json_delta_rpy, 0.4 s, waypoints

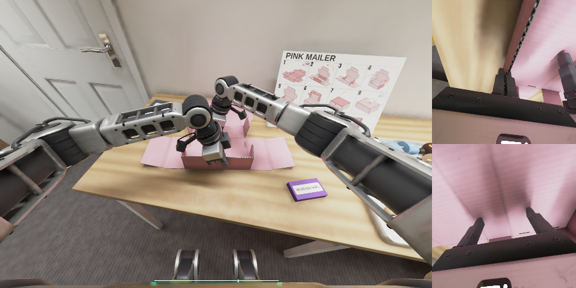R 550 16 822, 0 24 -97, -100 1 0, 91. L 388 -27 853, 0 -34 -94, 100 -2 1, 3. Base. Head 0 49. Camera 118 0 1246, 66 0 -75, 0 -100 0

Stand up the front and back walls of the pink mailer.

{"right": {"position": {"x": 23.5, "y": -86.4, "z": 26.7}, "rotation": {"roll": -11.8, "pitch": 0.0, "yaw": 0.2}, "grip": 0.82}, "left": {"position": {"x": 0.0, "y": 0.0, "z": -12.5}, "rotation": {"roll": 0.2, "pitch": 0.4, "yaw": 0.4}, "grip": 0.00}, "base": {"forward": 0.0, "left": -0.1, "turn_left": 0.0}}
